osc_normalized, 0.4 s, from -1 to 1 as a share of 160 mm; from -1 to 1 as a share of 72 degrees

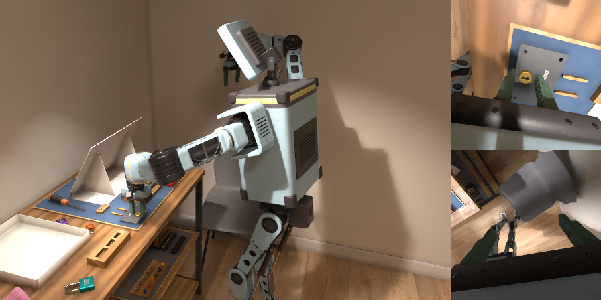R 436 -362 1259, 0 0 -100, 0 -100 0, 110. L 354 467 884, 0 0 -100, 96 28 0, 33. Base. Camera -604 1348 1728, 48 -78 -40, -84 -54 3

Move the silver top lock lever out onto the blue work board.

[0.000, 0.000, 0.000, 0.000, 0.000, 0.000, -1.00, 0.024, -0.035, 0.142, -0.004, -0.005, 0.000, 0.34, 0.000, 0.000, 0.000]
